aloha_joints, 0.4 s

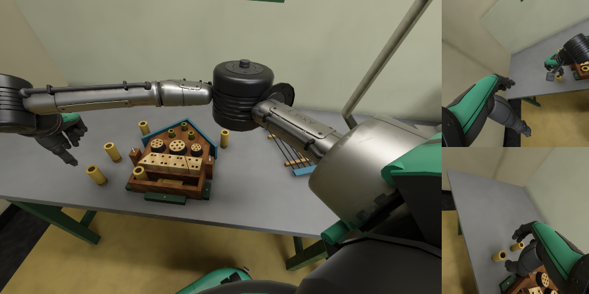R joints 90 1 -87 79 48 -81 75, 530 143 157, 0 1 -100, 100 9 0, 50, tips 15 14 124, 23 80 125, 6 80 126, -10 41 66, -22 40 59. L joints 108 85 -62 117 94 -91 24, 409 331 396, 0 0 -100, -99 16 0, 96, tips 15 12 123, 21 -106 124, 4 -106 125, -13 -107 122, -28 -104 102. Torso joints 272. Base. Head -28 43. Camera 114 -38 505, 58 -34 -74, -46 -88 4
[1.885, 1.477, -1.088, 2.040, 1.648, -1.590, 0.427, 1.00, 0.015, 0.012, 0.123, 0.021, -0.106, 0.124, 0.004, -0.106, 0.125, -0.013, -0.107, 0.122, -0.028, -0.104, 0.102, 1.566, 0.020, -1.516, 1.381, 0.842, -1.411, 1.315, 0.52, 0.015, 0.014, 0.124, 0.023, 0.080, 0.125, 0.006, 0.080, 0.126, -0.010, 0.041, 0.066, -0.022, 0.040, 0.059, 0.272, 0.000, 0.000, 0.000, -0.486, 0.750]

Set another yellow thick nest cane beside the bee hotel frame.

[1.885, 1.477, -1.088, 2.040, 1.648, -1.590, 0.427, 1.00, 0.015, 0.012, 0.123, 0.021, -0.106, 0.124, 0.004, -0.106, 0.125, -0.013, -0.107, 0.122, -0.028, -0.104, 0.102, 1.503, -0.005, -1.557, 1.341, 0.771, -1.452, 1.462, 0.43, 0.015, 0.021, 0.124, 0.023, 0.075, 0.125, 0.006, 0.075, 0.125, -0.010, 0.041, 0.065, -0.021, 0.039, 0.059, 0.272, 0.000, 0.000, 0.000, -0.486, 0.750]
